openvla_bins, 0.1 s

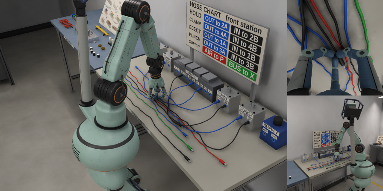R 79 14 1759, 7 81 59, -91 -19 36, 7, tips 0 -11 132, 10 7 133, -10 5 133. Base. Camera 1004, -7 -83 -56

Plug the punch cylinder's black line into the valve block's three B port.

130 128 129 133 132 121 14 128 128 128 128 128 128 128 128 128 128 128 128
